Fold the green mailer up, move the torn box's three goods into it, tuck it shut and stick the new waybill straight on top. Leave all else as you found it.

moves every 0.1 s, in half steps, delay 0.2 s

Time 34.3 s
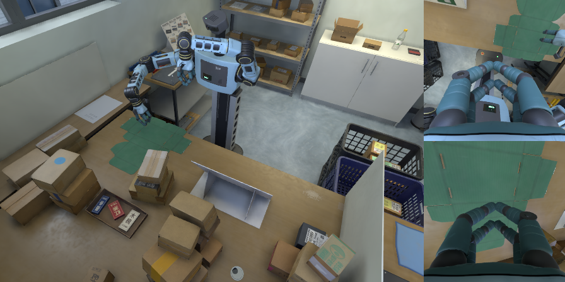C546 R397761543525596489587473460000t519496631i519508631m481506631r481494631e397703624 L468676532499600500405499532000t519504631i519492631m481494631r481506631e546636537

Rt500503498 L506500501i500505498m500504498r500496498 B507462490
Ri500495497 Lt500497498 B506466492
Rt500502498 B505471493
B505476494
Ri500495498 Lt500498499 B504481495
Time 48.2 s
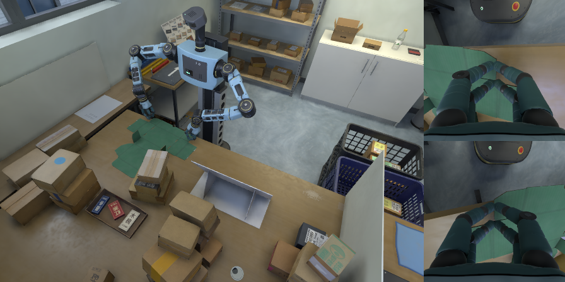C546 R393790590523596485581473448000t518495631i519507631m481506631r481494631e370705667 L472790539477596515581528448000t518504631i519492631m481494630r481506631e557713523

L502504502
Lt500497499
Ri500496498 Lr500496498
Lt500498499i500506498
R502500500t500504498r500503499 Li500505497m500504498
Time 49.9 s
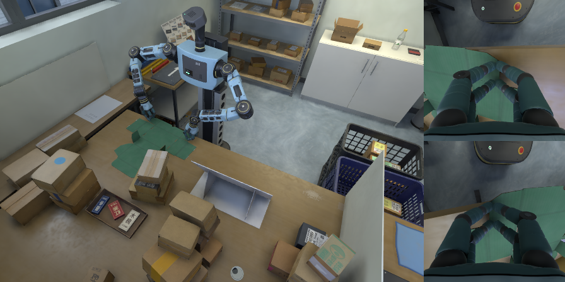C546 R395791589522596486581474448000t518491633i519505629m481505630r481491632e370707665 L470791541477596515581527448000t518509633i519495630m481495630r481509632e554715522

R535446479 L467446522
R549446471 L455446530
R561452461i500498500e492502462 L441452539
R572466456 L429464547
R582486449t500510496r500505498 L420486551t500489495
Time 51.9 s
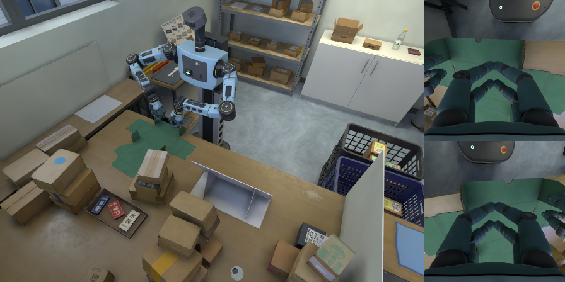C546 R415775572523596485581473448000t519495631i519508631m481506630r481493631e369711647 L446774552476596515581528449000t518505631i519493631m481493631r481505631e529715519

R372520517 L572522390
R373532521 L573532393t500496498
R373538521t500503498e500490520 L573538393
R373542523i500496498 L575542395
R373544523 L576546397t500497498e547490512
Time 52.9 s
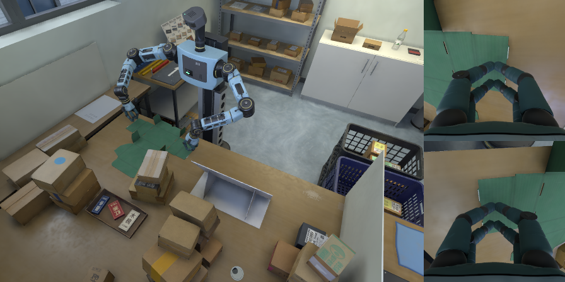C546 R365786579524596485581472448000t519495631i519508630m481506630r481493631e368707657 L473786510476596516581529449000t518506631i519493630m481493631r481506630e556709521

R496532501 L503534496
L502518500498500500500
Lt500497499
Rm500497499
R502502500i500497499 Lt500497499
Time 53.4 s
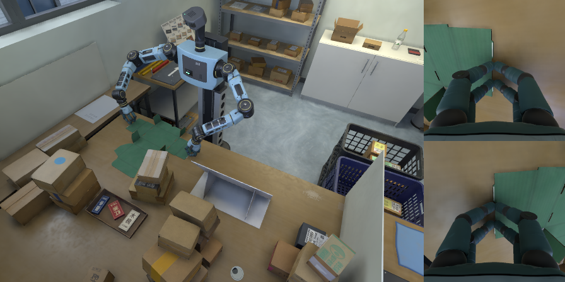C546 R361793579523596485581472448000t519495631i519508630m481506630r481493631e368709655 L475793506476596515581528448000t518506631i519493630m481493631r481506630e555712522

Rm500497499 Li500504499
L499502504t500497499
R503502496500498500500 L494502509t500496499i500505498
R506502493t500503499i500496499 L489502516500498500500m500505498r500496499
R508502489 L484502517
R512500490 L485502515
R512496492t500503499i500495498 L488498510
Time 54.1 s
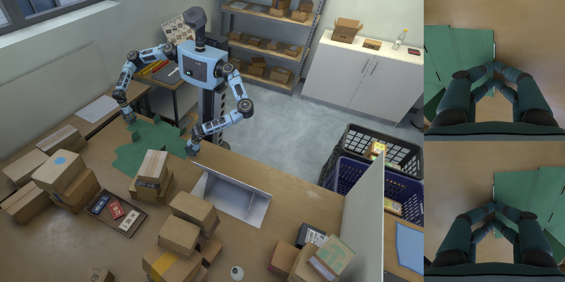C546 R362793579523596485581473449000t519495631i519508631m481506630r481494631e368710655 L474793507476596515581528449000t518505631i519493631m481493631r481506631e555712522

R509492496t500504499 L492494509
R507488495i500495498 L493488507
R507484497t500508498 L494484507t500493498
R507476497 L495476505m500505498
R511470496m500496499 L494470507
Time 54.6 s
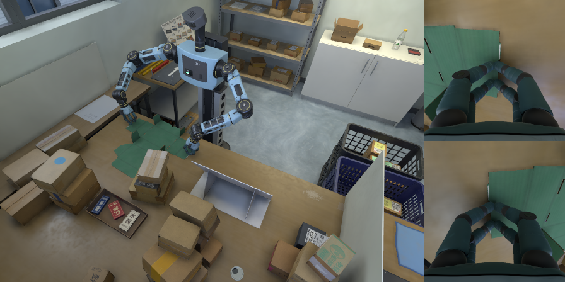C546 R363792578523596486581473449000t519493632i519507630m481506630r481493631e368710654 L473792509477596515582527449000t518506632i519493630m481493631r481507631e554712521

R516460493 L487460512
R523450486 L480450516
R537442479 L467442524
R549442471 L455442532i500504499
R561450463m500496498 L441448539
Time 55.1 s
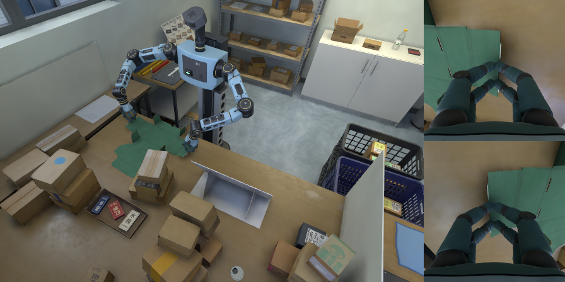C546 R364785577522596486582474449000t519492633i519506630m481506631r481493631e368708655 L471785510477596514582527449000t518507633i519494630m481494631r481507631e555710521

R570464457 L432462545
R574482456t500508496e498502469 L427480546t501492497e446504487
R563498462i500497499 L439496540t501494497
R511504494t500498499i500500499m500501499r500500499 L490504508t501501499i500500499m500500499r500500499
R455504530496500497500t500488500i500509500m500510500r500491500 L546506473502498502500t500511500i500492500m500491500r500510500
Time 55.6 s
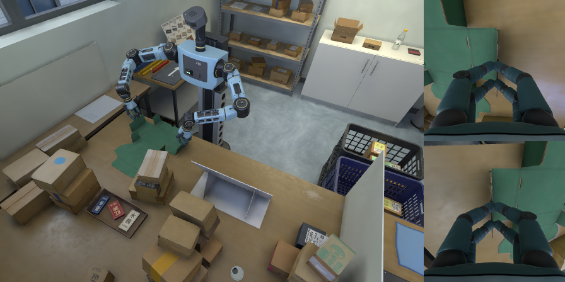C546 R375776570522596486582474449000t519496631i519508631m481506630r481493631e367706652 L460776517477596515581527449000t518505631i519493631m481494631r481506631e548709519

R418504553492500490500t500482501i500514501m500515501r500486500 L586506450506500511500t500517500i500486500m500486500r500516501
R411504557488500481500t500482501i500513501m500514501r500486500 L593506446510500518500t500517501m500487500r500516501
R434500544487500483500t500490500r500491500 L570502459509500518500t500509500r500510500
R464498527t500497500i500503500m500504500r500496500 L541500478t500503500i500496500r500504500
Rt500501500
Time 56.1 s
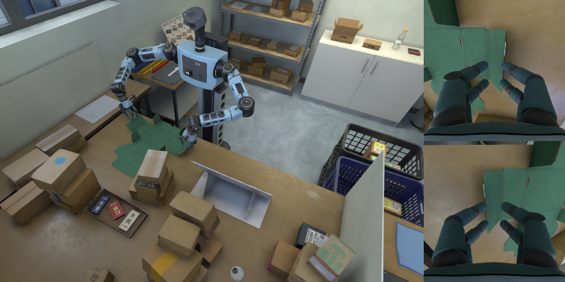C546 R366777576529594482580466450026t519478631i519520631m481520631r481480631e368705657 L469777511471594518580534450024t518521631i519481631m481481631r481520631e555708521

hold
hold
hold
hold
hold
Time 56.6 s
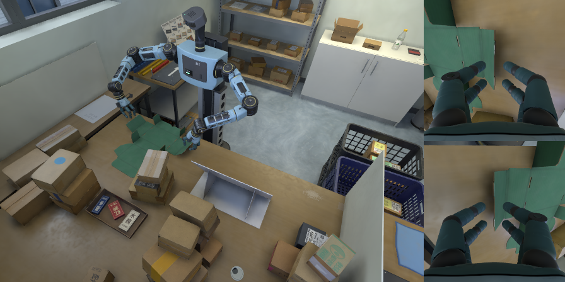C546 R363777578532593480579462451028t519478631i519522631m481522631r481478631e368705659 L473777509468593519579537451028t518522631i519478631m481478631r481522631e560707522

L502500502502500500500
L501500504
hold
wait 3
L469484522495500493500t500498499i500504499m500503499r500496499
L438468544491500486500t500492497i500513496m500513496r500487496
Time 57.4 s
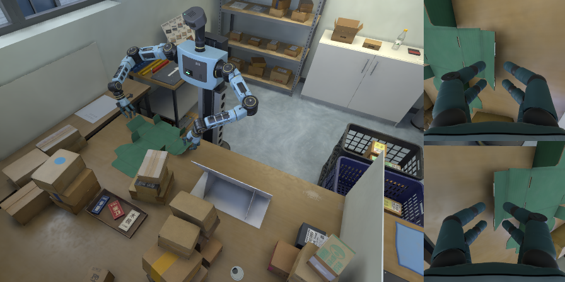C546 R363777578532593480579462451028t519478631i519522631m481522631r481478631e368705659 L473777509468593520578538451028t518522631i519478631m481478631r481522631e560707522

R500500502 L412456562488500481500t500497499i500505499m500505499r500495499e411494467
R498502502500500498500 L402458570486500481500t500492498i500513496m500513496r500487496
R497504504499500496500 L400472569485498483500t500502502i500495502m500495502r500505502
R497504504497500493500 L400492569486498487500t500503502
R495506505494500491500 L400516567487500491500
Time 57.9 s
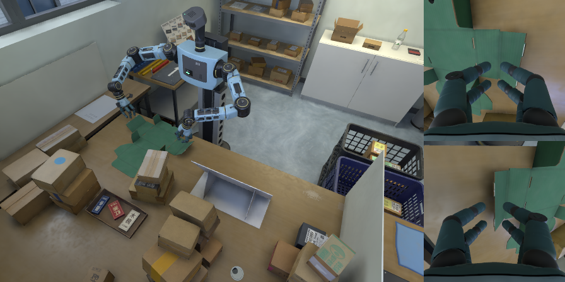C546 R363777578532593480579462451028t519478631i519522631m481522631r481478631e368705659 L459771518478596514582526449010t518515629i519489628m481489628r481512628e549707518

R493508507492500488500 L400534567487500493500
R491510506490500488500 L400546567486500497500
R491512506492500488500 L405554564488500498500
R504522499494500491500 L422566551490500500500i500499500e406530530
R520532490495500493500t500505500i500494500m500495500r500505500 L445578538e430532531
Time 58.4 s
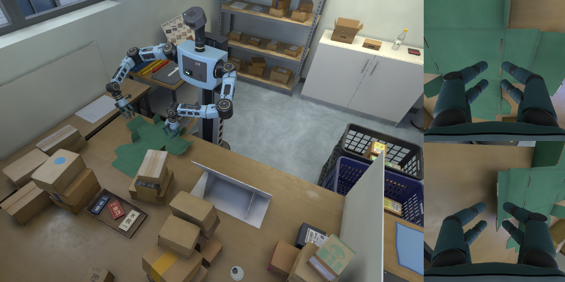C546 R361778578539589476576454453028t519478631i519522631m481522631r481478631e368706659 L439776531484599505583516447022t518519631i519481631m481481631r481519631e525710518

R539540479 L471582521
R546544473m500495500r500505500 L490578510
R539534479t500503499i500495498m500495498r500505498 L499556504
Rt500508497i500487495m500487495r500512495
R511508496t500501500i500501500m500499500r500500501
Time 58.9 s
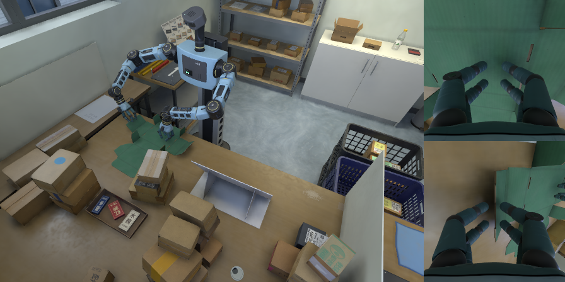C546 R366786575542587474574450454017t519483631i519517631m481517631r481483631e369709657 L429791537485599502583514447023t518519631i519480631m481481631r481519631e511717523

Rt500502502i500498502m500499502r500501502
Rt500501502m500500503r500500503
Rt500504501i500497501r500503501 Lt500502501
Rt500506500i500495500m500495500r500505500
Rt500506500i500494500m500494500r500506500 Lt500502502
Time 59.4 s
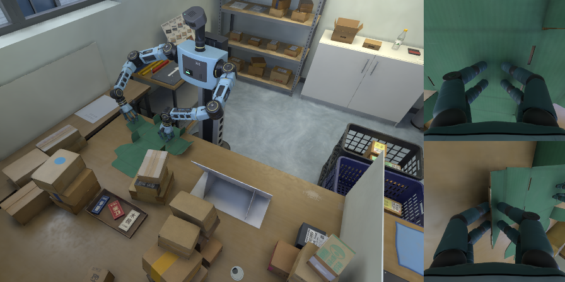C546 R368787574542587473574450454008t519488631i519512631m481512631r481488631e369710656 L430792537485599502583513447022t518519630i519480631m481481631r481519631e511718524

Rt500506500i500494500m500494500r500505500
Rt500504498i500494498m500494498r500505498
Rt500512493i500482490m500483490r500517490
Rt500519489i500472482m500473483r500527483
Rt500521487i500470479m500471480r500529480
Rt500520488r500528481 Lt501503502
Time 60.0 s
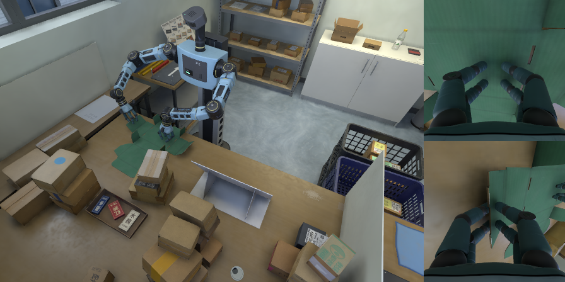C546 R368787574542587473574450454000t519492631i519508632m481508631r481492631e369710656 L430792537485599502583513447022t518519631i519480631m481481631r481519631e511718524

hold
Ri500471481m500472482 L502510502
hold
R500494500502500502500 Lt500504501
R511470494508500512500
R523442486514500521500
R539422477519500528500
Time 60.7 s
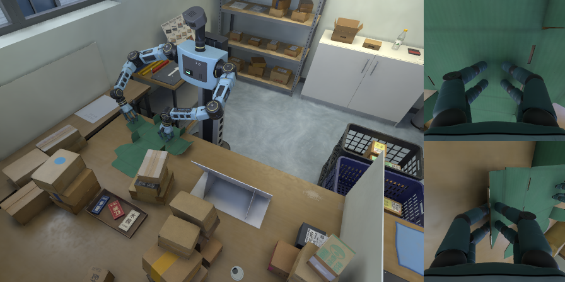C546 R368787574542587473574450454000t519493631i519507631m481507630r481493631e369711656 L430792537485599502583513446022t519519631i519480631m481481631r481519631e511718524

R549416469518500530500e490468480 Lt500504502
R561420461518502530500e491474463
R568428457517502528500e493480445
R577440453515500526500t500518490i500470479m500471480r500526483
R582450449514500523500
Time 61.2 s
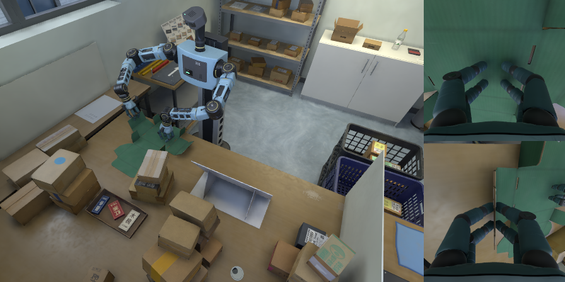C546 R375775570527595483581468450000t519495630i519507631m481507631r481494630e367705654 L429792537485599502583513447022t519519631i519480631m481481631r481519631e510718524

R589464447512500519500r500525484
R591478443511500517500
R593492444509500514500t500516491r500524485
R584504450506500511500t500512494i500476485m500476486r500518490
R528502483502500502500t500504499i500491496m500491496r500506498
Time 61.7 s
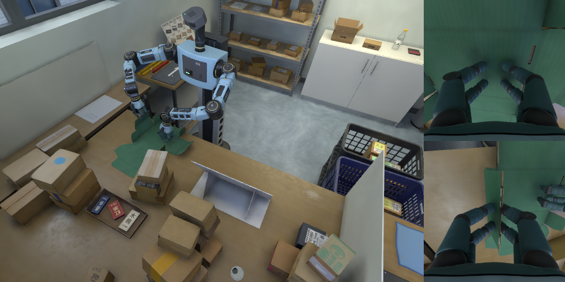C546 R390765561511599493584487447000t519496629i519508631m481508631r481496629e367704639 L429792537485599502583513447023t519519631i519480631m481481631r481519631e510718524

R463498523495500493500t500498501i500501500m500501500r500498501 Lt500505502
R411496555493500486500t500496501i500502500m500502500r500496501e479486594
R388494569491500486500t500494500i500503499m500503499r500494500e480480606
R397466565493500486500t500485501i500511498m500511498r500485501e485470593 Lt500506502
R418438553494500491500i500510499m500510499r500486501 Lt500506502
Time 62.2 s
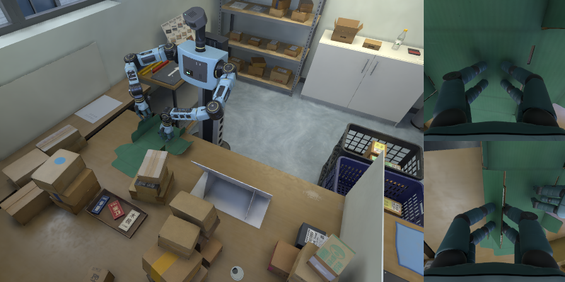C546 R393765559510599494584489448002t519494629i519512632m481512632r481494629e368705636 L430792537485599502583514447022t519518631i519480631m481481631r481519631e511718524

R450438533i500507500m500507500r500490502
R476460518t500497501r500496501
hold
hold
hold
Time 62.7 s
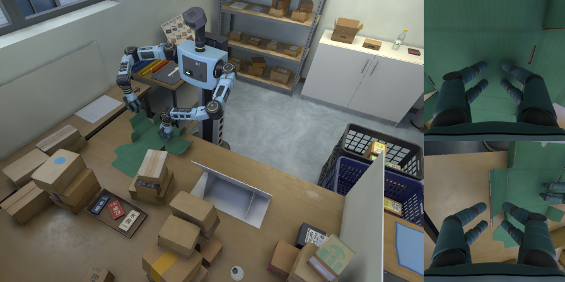C546 R377756568516598490583481448025t519479631i519521631m481521631r481480631e366699650 L429792538485599502583514447023t518519631i519480631m481481631r481519631e511718524

hold
hold
hold
R502500498
R500502498
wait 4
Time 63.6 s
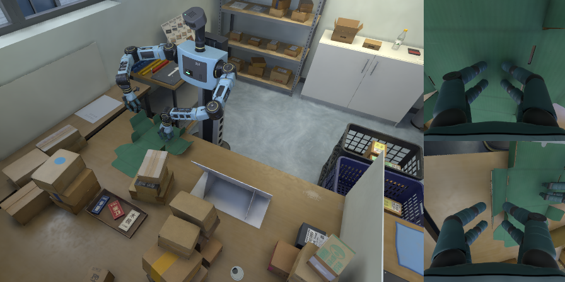C546 R377756569516598490583481448026t519479631i519521631m481521631r481480631e366699650 L429792538485599502583514447023t518519631i519480631m481481631r481519631e511718524

R520498490500484502500t500488500i500512500m500512500r500488501 L518490491502500502500t501509501i500498500m500497500r500503500
R539496479499468506500t500476500i500524500m500524500r500476501 L532470482504500503500
R555496470498456508500t500467500i500533500m500533500r500466500 L544450472505500503500t501509501i500498500
R562494468496452509500t500467499i500535499m500535499r500464499 L549438469505500503500t500499500
R564494468496450509500t500478499i500525499m500525499 L551434472505500503500t499495499e556466477
R561496470496450509500t500488499 L549434471506500501500e555462479
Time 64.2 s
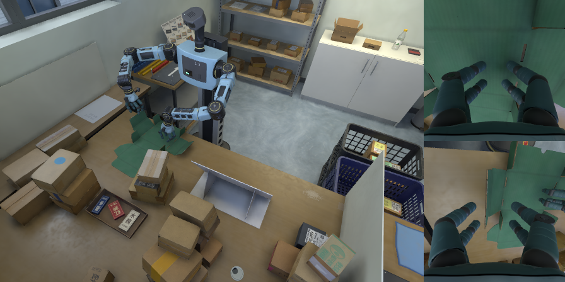C546 R381756566515599492590483460068t519457632i519541632m481541632r481459632e366700647 L433788535484599503583515447033t519528632i519479631m481479631r481522631e515717522

R561496470498448510500 L549434471506500501500t499497499
R562498468498448510500 L547436471508500502500
R560500467496448509500 L549438471508500502500t500499500
R559504469496450509500 L549446469507500504500
R555514470496450507500 L554460468507500506500
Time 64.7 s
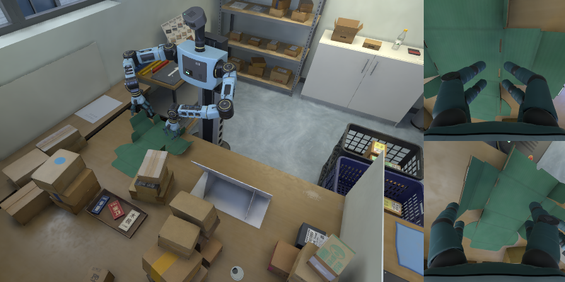C546 R393755559511599494599489494112t519434631i519566631m481566631r481434631e367700636 L442775529483598507583519448028t518523631i519478631m481478631r481522631e527710517

R553526472496450507500 L556478465509502508500
R546540473497448505500 L561500461510500510500
R542554474497448505500 L564518458511500515500
R540562476497448504500 L566532456513500517500
R538568475497448504500 L568540457512500519500
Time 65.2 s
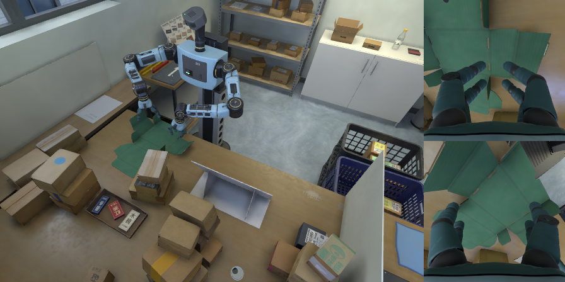C546 R403759553507600496596494529112t519434631i519566631m481566631r481434631e370703626 L453768523478597513582525449028t518522631i519478631m481478631r481522631e541707517

R538570475497448504500 L570544455512500521500
R537572477497448505500 L570544455512500521500
R535572477497450505500e529524459 L570546455512500521500
R533574478497450505500e531522459 L563546460510500518500t500495500i500505500m500505500r500495500
R526584485499452506500 L533548480507500514500
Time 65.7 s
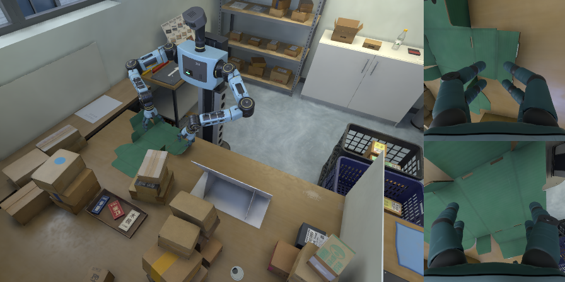C546 R411772547506600497579497562112t519434631i519566631m481566631r481434631e375708618 L466776514466591522578540451028t518522631i519478631m481478631r481522631e557709521

R516592491499456504500 L498548502504500509500t500495500i500505500r500495500
R507588497499468504500 L470546518t500496499i500505499m500505499r500495499
R502574500 L460540524t500491497i500513496m500513496r500487496e465520491
R500548502 L469528522t501500500i500501500m500501500r500499500
Lt500502501i500497501
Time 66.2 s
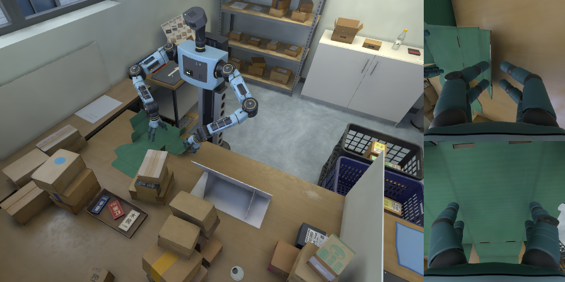C546 R416789544503600499556499583112t519434631i519566631m481566631r481434631e381714611 L471785510457586527573550454016t518516631i519484631m481483631r481517631e560712524

hold
Lt500496501i500503501m500502501r500497501
R499514504t499501500 Li500504500r500496500
Rt499502501 Lt500495500i500505500r500496500
Rr500500501 Lt500494499i500505500m500504500r500495500
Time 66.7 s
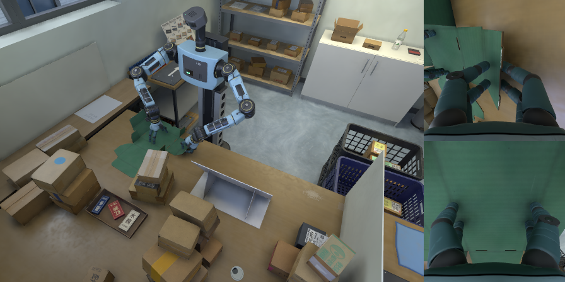C546 R416794544502600498553500585112t519433631i519567631m481566631r481434631e383716611 L467789513457586527573550454013t519515631i519485631m481486631r481514631e557713523

Ri500498501 Lt500494499m500505500
Lt500495500i500505500r500496500
Rt499502501 Lt500499499i500502499m500501499r500499499
Lt500492496i500514493m500512494r500488494
Lt500484491i500524486m500523487r500477487
Rt499503501i500497501 Lt500480488i500530480m500529481r500471481
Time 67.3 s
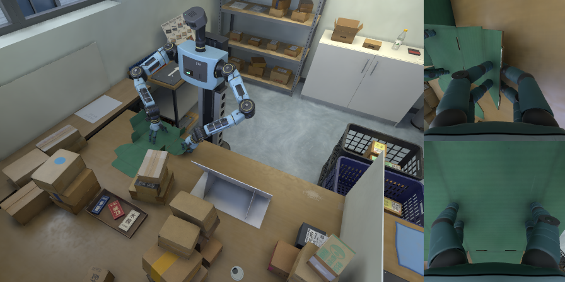C546 R416794544502600498553500585112t519433631i519567631m481566631r481434632e383716611 L467789512457586527573550454001t519508632i519490632m481490631r481509631e557713523

Lm500528482r500472482
Rm500499501 Li500529481
Ri500497502r500501499 Lm500527483
hold
L500494500498500498500
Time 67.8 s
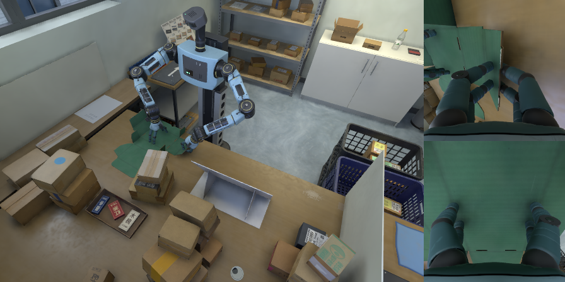C546 R416794544502600498553500585112t519433631i519567630m481566631r481434632e383716611 L467789513457586527573551454000t519506630i519492630m481493630r481506630e557714523

L488470508494500489500
Ri500496501 L476440516488500479500
Rm500498500 L463420523483500472500
L451414529482500470500
Ri500496502 L439418537482500470500
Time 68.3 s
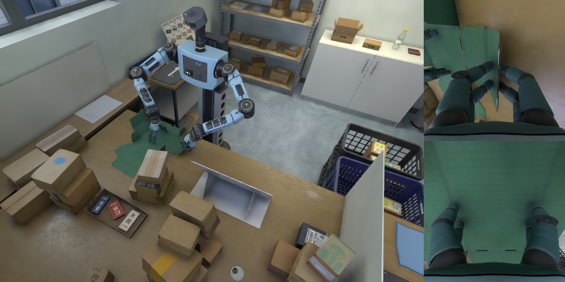C546 R416794544502600498553500585112t519434631i519567631m481567631r481434630e383716611 L465785514461589525575546453000t519506630i519492630m481493630r481506630e556712522

Rt499503502r500500501 L430426543481500472500t500483491m500528482r500475484
Ri500495502m500498501 L423438547483500474500
L418450551484500476500e380478486
Rt499504501 L413464554488500479500e376482495
L411476555489500483500i500531480m500529481r500476485e374488505
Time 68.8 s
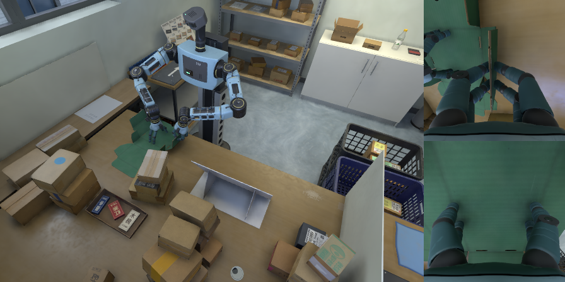C546 R416794544502600498553500585112t518433631i519567631m481566631r481434631e383716610 L454770521480597513582524448000t519504629i519492631m481492630r481505629e541707517

L409490557491500486500e376496515
Ri500495502 L418502551492500490500t500489494i500525485m500524486r500482490e392498521
Rr500501500 L474500517498500498500t500496498i500509496m500509496r500494497
L537492477505500507500t500501500i500499500m500499500r500501500
L589488445507500514500t500503500i500497499m500497499r500503500
